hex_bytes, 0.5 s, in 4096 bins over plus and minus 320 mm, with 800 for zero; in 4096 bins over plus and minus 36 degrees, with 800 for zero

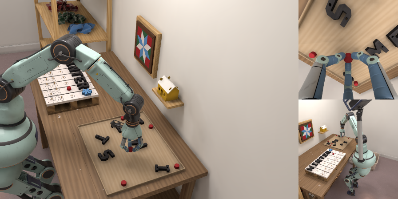R 7 992 988, 0 100 0, 75 -1 66, 18, tips 0 -17 146, 14 8 147, -16 9 146. Base. Camera 1077, 6 58 81, 100 -9 0

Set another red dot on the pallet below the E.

B7E82779180E7F07E7F92800800800800800800800800800800800800
